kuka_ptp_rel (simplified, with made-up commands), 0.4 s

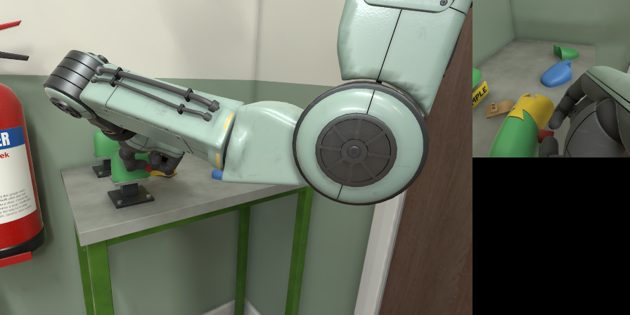R joints -32 1 100 -49 -96 129, 549 78 76, 56 -3 -83, -4 -100 0, 6, tips 22 38 129, 24 71 131, 8 54 76, -13 52 68. Torso joints 766. Base. Camera -29 262 280, 78 -55 -29, -56 -82 4

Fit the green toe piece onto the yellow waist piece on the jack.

PTP_REL {A1 6.90, A2 -6.46, A3 10.39, A4 2.69, A5 5.21, A6 -10.62}
GRIP(21.6)
SET_thumb({thumb_x 0.0, thumb_y -8.3, thumb_z 0.4})
SET_index({index_x -0.9, index_y 9.7, index_z -1.0})
SET_middle({middle_x 0.0, middle_y 0.0, middle_z 9.0})
SET_ring({ring_x 0.0, ring_y -1.0, ring_z 7.4})
